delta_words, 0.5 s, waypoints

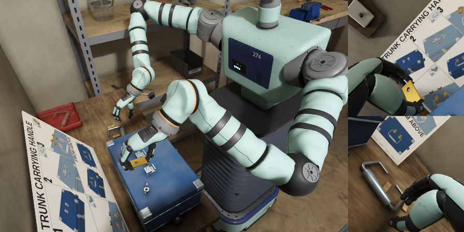R -222 636 735, -9 99 -5, -85 -10 -51, 33, tips 13 17 105, 18 62 106, 4 62 106. L -94 443 347, -16 99 -6, 85 17 50, 35, tips 13 -15 105, 20 -62 105, 6 -62 105. Base. Camera 690, -1 65 76, 100 2 0

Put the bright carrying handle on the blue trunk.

R left 3 down 1 near 38 tipnear 3 cw 8 tipright 4 close 12t500509498i500494499m500496499 L right 0 close 15t500491499i499505499m500503499 B500500500
